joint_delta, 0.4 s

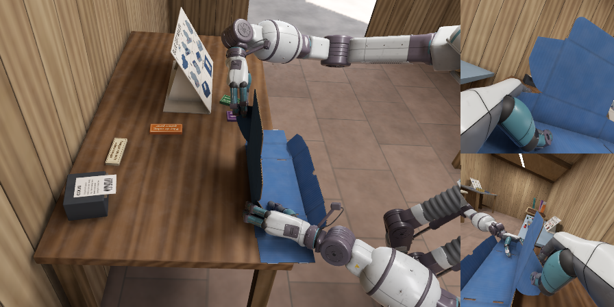R joints 88 39 -44 78 108 -80 -45, 794 -161 975, -16 31 -94, 24 93 26, 3, tips 26 49 150, 30 76 154, 6 69 151. L joints 37 37 -28 109 20 -17 75, 733 100 800, 40 -80 -45, -91 -28 -31, 58, tips 33 -20 153, 30 -100 155, 6 -98 154. Torso joints 413. Base. Camera 899 819 1673, -6 -74 -67, -100 2 7

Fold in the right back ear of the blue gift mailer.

R473553496593438603682506t498498500i500502500m500504500 L500497496490496510495504t489504500i500501500m500500500 B500500500
